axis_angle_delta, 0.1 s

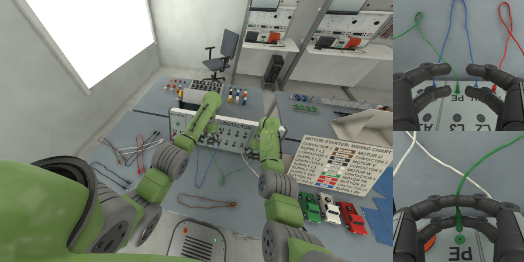R 572 -217 939, -17 0 -98, 0 100 0, 0, tips 18 -8 130, 18 4 128, -18 11 132, -18 -11 132. L 534 74 1057, -17 0 -98, 0 100 0, 19, tips 18 17 131, 18 -18 131, -18 -18 131, -18 17 130. Base. Head 14 50. Camera 109 19 1663, 62 16 -77, 25 -97 0

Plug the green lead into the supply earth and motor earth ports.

right position: 1.0 0.1 -0.5; rotation: -0.42 -0.07 -0.91 1.1; thumb: 0.0 0.7 -0.5; index: 0.0 -1.1 -0.7; middle: 0.0 -1.9 -1.1; ring: 0.0 1.9 -1.1
left position: 0.0 0.0 0.0; gripper: 1.9; thumb: 0.0 0.0 0.0; index: 0.0 -0.1 0.0; middle: 0.0 0.0 0.0; ring: 0.0 0.1 0.0
base: 0.0 0.0 0.0
